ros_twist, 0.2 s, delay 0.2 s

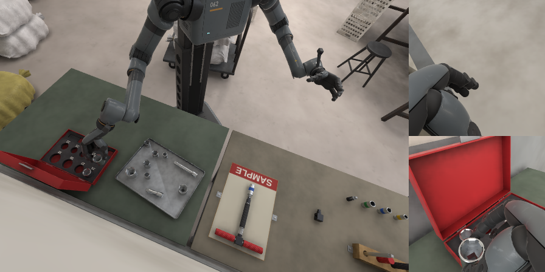R 341 -686 95, 57 -16 -81, -39 -92 -9, 18, tips 16 22 123, 25 69 125, 6 44 64, -13 42 57. L 559 233 342, 27 -95 17, -93 -31 -20, 96, tips 17 13 122, 29 -106 123, 6 -107 125, -18 -107 121. Base. Camera 767 -516 854, -37 32 -87, 49 87 11

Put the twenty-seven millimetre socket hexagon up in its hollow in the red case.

right_twist: {linear: {x: -0.043, y: -0.185, z: -0.055}, angular: {x: -0.01, y: 0.00, z: -0.08}}
right_gripper: {position: 0.003}
right_thumb: {thumb_x: 0.000, thumb_y: 0.000, thumb_z: 0.000}
right_index: {index_x: 0.000, index_y: 0.000, index_z: 0.000}
right_middle: {middle_x: 0.000, middle_y: 0.000, middle_z: 0.000}
right_ring: {ring_x: 0.000, ring_y: 0.000, ring_z: 0.000}
left_twist: {linear: {x: 0.000, y: 0.000, z: 0.000}, angular: {x: 0.00, y: 0.00, z: 0.00}}
left_gripper: {position: 0.096}
left_thumb: {thumb_x: 0.000, thumb_y: 0.000, thumb_z: 0.000}
left_index: {index_x: 0.000, index_y: 0.000, index_z: 0.000}
left_middle: {middle_x: 0.000, middle_y: 0.000, middle_z: 0.000}
left_ring: {ring_x: 0.000, ring_y: 0.000, ring_z: 0.000}
cmd_vel: {linear: {x: 0.000, y: 0.000}, angular: {z: 0.00}}
